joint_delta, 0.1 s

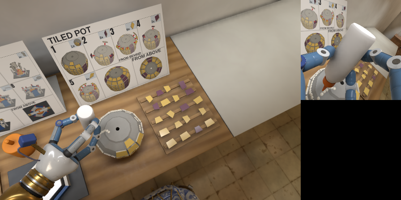R joints -48 32 -7 105 -74 88 -132, 526 100 258, 52 -84 -16, -85 -53 -1, 41, tips 0 -35 147, 20 13 145, -22 12 145. Torso joints 484. Base. Camera 351 42 713, 34 -22 -91, -44 -89 5

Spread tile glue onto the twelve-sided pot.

R498504500498499504499485t500515495i496488497m501493499
